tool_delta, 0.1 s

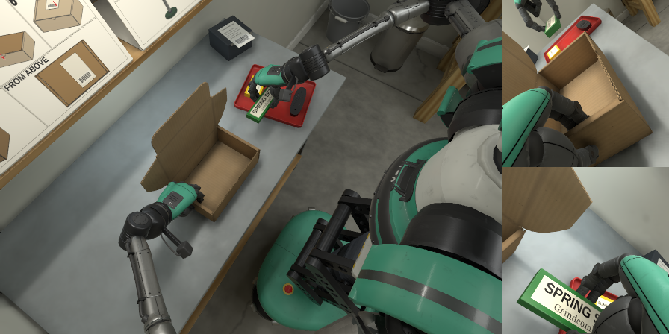R 71 691 550, 0 100 1, -86 -1 51, 37, tips 15 20 124, 24 72 125, 6 72 126, -10 43 56, -22 41 51. L -122 767 251, 9 98 17, -51 19 -84, 5, tips 15 -40 124, 24 -59 125, 6 -60 124, -10 -43 56, -22 -42 50. Base. Camera 814, 4 90 43, 100 -5 0

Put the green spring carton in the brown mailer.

R553501499500500502486t501515497i499492498m500492498r500500500l500500500 L500500500500500500495t502485494i499508497m500507497r500500500l500500500
